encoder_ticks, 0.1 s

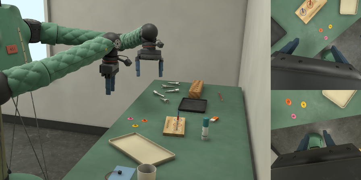R joints 76 44 -69 109 84 -104 60, 740 -174 995, -1 0 -100, 6 -100 0, 48. L joints 80 33 -70 93 85 -85 7, 863 48 1027, 12 -31 -94, -79 -61 10, 110. Torso joints 635. Camera 1202 -1436 1391, -26 92 -28, 96 27 2
2916,2544,1257,3292,3003,868,2728,48,2956,2420,1248,3111,3015,1078,2130,110,635

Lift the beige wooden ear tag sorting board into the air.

2911,2483,1245,3249,2976,877,2735,48,2941,2365,1262,3004,3024,1120,1939,110,635
